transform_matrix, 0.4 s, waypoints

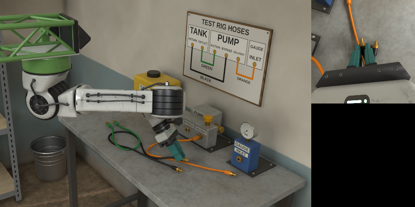R 796 -76 46, 36 -48 -80, -80 -60 0, 15. Base. Camera 45 -1106 789, 48 79 -38, 86 -51 4
matrix: 0.476 -0.802 0.361 0.796 -0.643 -0.597 -0.479 -0.076 0.600 -0.004 -0.800 0.046; gripper: 0.015
base: 0.000 0.000 0.000

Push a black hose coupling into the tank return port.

matrix: 0.574 -0.698 0.428 0.770 -0.560 -0.716 -0.417 -0.005 0.598 0.000 -0.802 0.095; gripper: 0.000
